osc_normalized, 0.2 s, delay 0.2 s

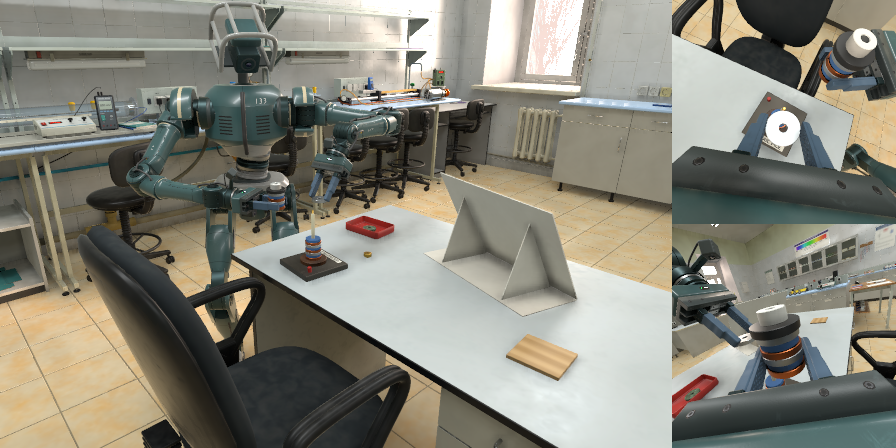R 554 106 208, 42 91 0, 91 -42 0, 45. L 515 227 216, 44 -42 -80, -69 -72 0, 45. Base. Camera 1824 99 618, -93 12 -35, 13 99 0

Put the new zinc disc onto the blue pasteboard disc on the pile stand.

[0.000, 0.000, 0.000, 0.000, 0.000, 0.000, 0.35, 0.023, -0.024, -0.047, 0.000, 0.000, 0.000, 0.36, 0.000, 0.000, 0.000]
